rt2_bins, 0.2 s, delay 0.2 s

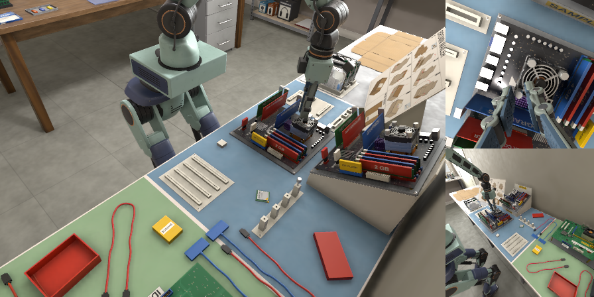R 458 134 95, 0 1 -100, 60 -80 -1, 18. Base. Camera 771 -612 630, -47 55 -69, 73 68 5

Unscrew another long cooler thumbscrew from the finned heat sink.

0 128 128 128 128 128 167 253 128 128 128
